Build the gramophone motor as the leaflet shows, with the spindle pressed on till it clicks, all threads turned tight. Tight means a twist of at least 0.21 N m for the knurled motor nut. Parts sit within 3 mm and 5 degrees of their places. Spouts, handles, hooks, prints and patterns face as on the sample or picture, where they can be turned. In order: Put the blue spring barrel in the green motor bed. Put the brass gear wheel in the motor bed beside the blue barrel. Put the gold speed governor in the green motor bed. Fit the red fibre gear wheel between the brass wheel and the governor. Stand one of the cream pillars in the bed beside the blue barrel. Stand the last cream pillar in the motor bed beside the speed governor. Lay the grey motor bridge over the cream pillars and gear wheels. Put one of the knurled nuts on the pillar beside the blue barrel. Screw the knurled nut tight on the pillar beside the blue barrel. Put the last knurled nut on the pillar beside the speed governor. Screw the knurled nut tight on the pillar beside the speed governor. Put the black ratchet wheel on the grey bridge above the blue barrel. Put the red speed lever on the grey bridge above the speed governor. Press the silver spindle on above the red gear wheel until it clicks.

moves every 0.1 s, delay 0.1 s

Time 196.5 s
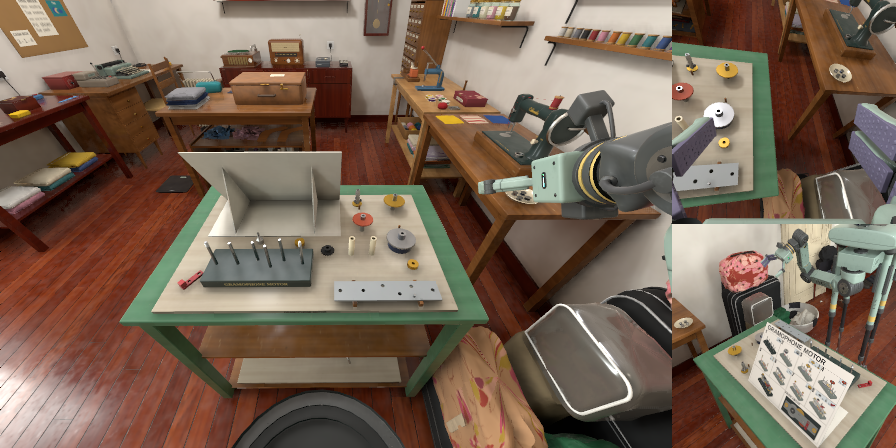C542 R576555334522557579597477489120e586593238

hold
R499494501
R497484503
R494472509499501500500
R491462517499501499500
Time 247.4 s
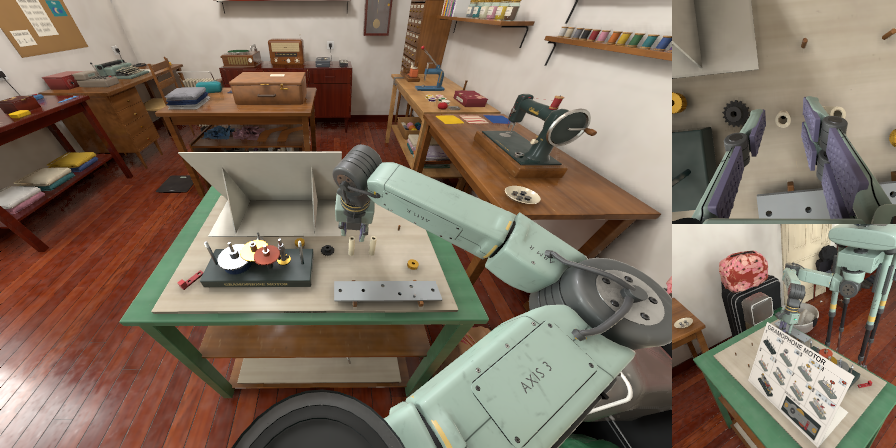C542 R512616370503594535600500490036e577570289

hold
R500501500
R499506500
R498512500
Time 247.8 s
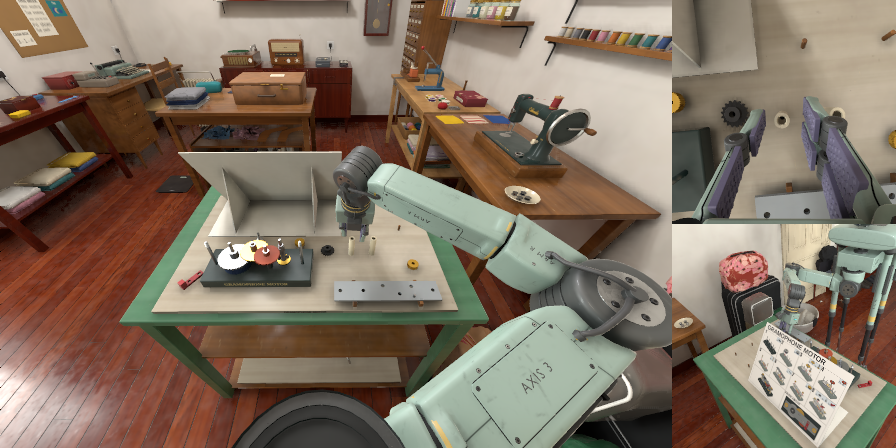C542 R512617370503594535600500490036e577571289

R498515500
R499516500
R499513499
R500509499
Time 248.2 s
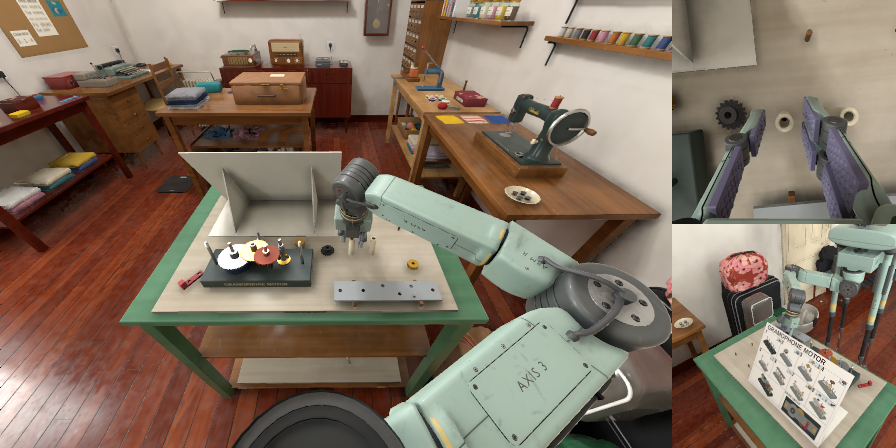C542 R511623370503594535600500491036e577574289

R500505500
hold
hold
R500499500500500501475
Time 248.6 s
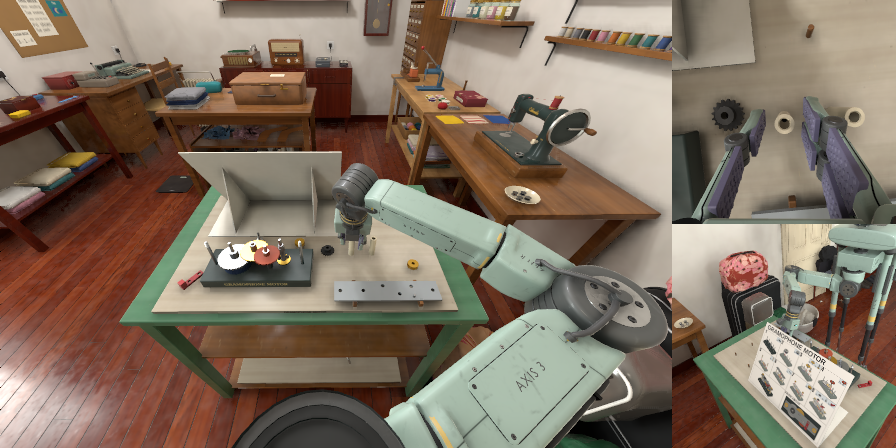C542 R511624370503594535600500490036e577574289

hold
R500500500500500500500
hold
hold
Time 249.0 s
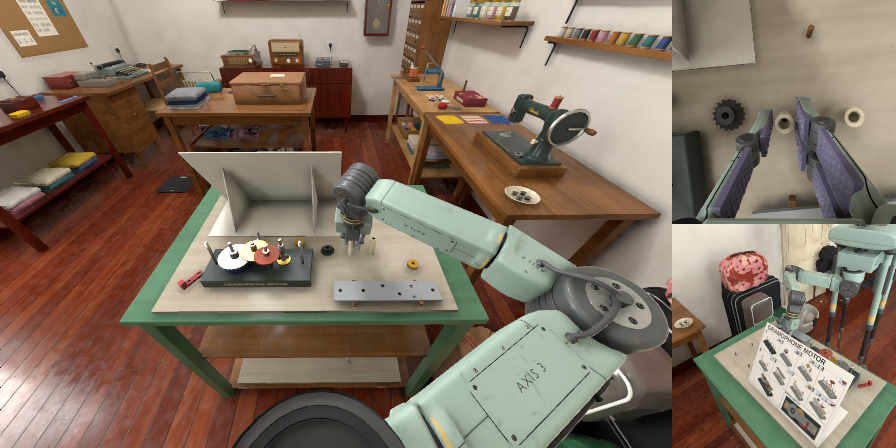C542 R511624370503594535600501490016e578574289

hold
hold
hold
R500499500
R500493500
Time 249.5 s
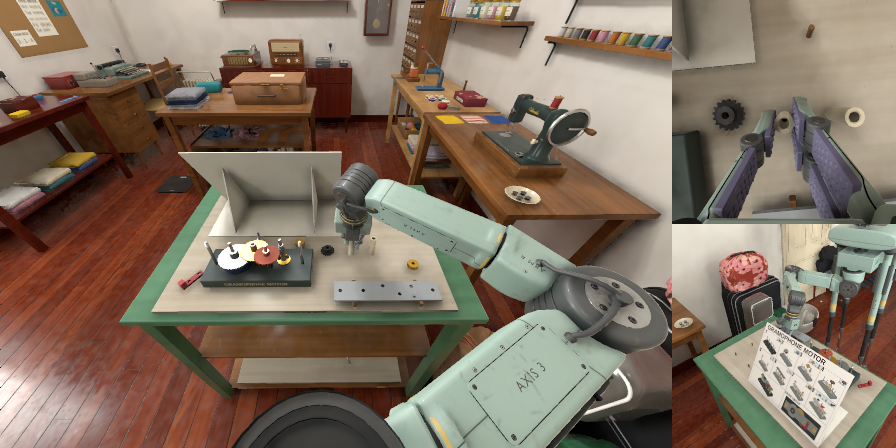C542 R511624370503594535600501490015e578574289

R500486500
R500483500
R500485500
R500491500
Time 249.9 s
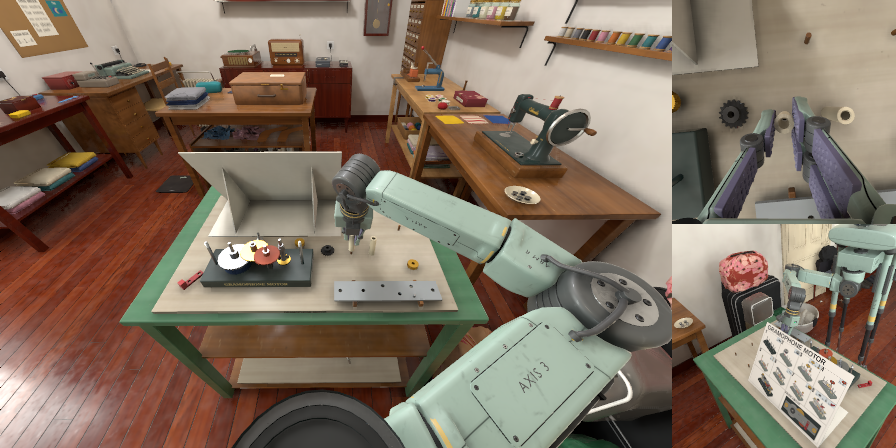C542 R511617370503594535600501490015e577571289

R500496500
R500499500
hold
R499499500
R494494500500499500500
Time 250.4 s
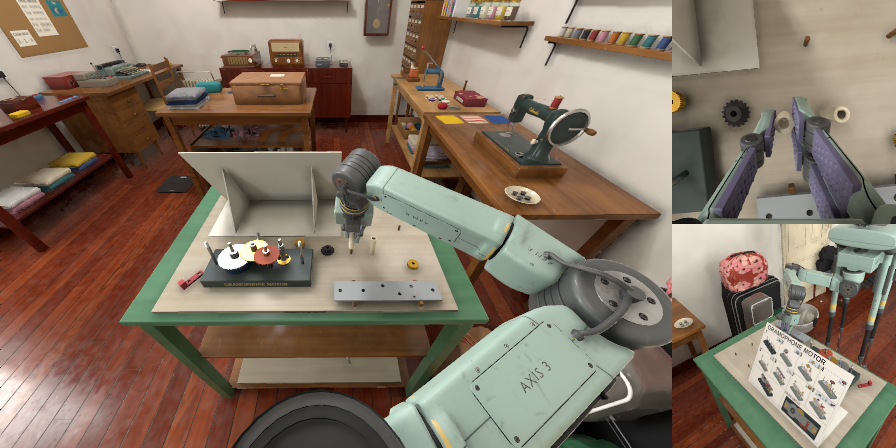C542 R511617370503594535600501490015e577571289

R486487499500498500500
R473481498500495500500
R462478498499492500500
R453478498499489500500
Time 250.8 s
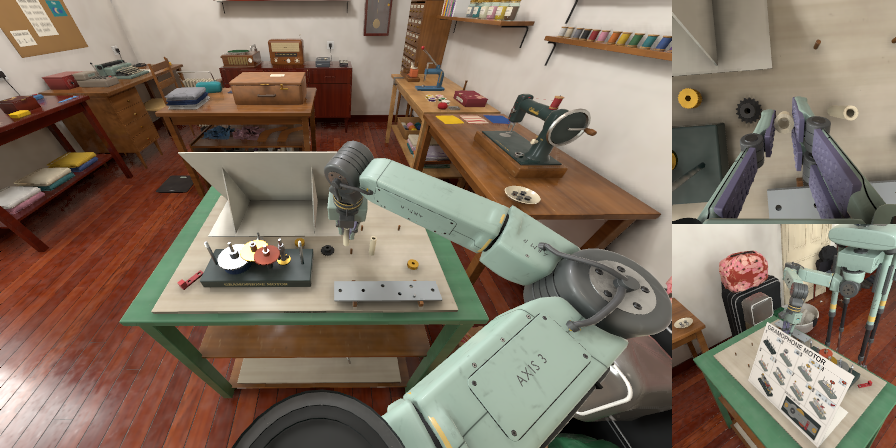C542 R503611369501594535600501496015e573566295

R450481497500488500500
R449482496500487500500e476492529
R448484495500486500500
R448485494500486501500
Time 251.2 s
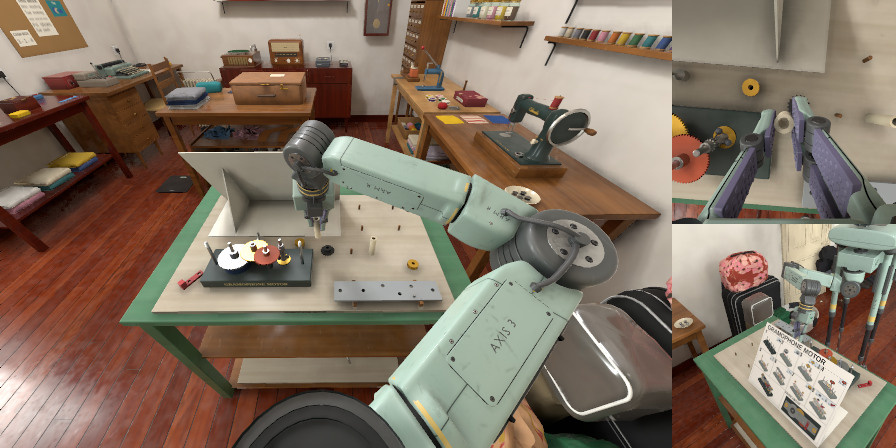C542 R483603368496594534599500513015e563562308

R448486493500487501500
R448487492500487501500
R448487491500486501500
R448488489500486501500
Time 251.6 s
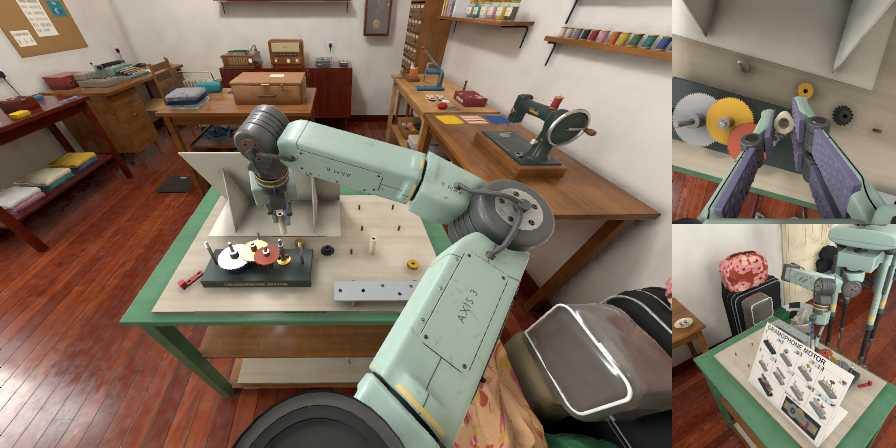C542 R458597364488594532594501534015e550558318

R448488489501486501500
R448490487501487501500
R448492486501487500500
R450495486500487500500
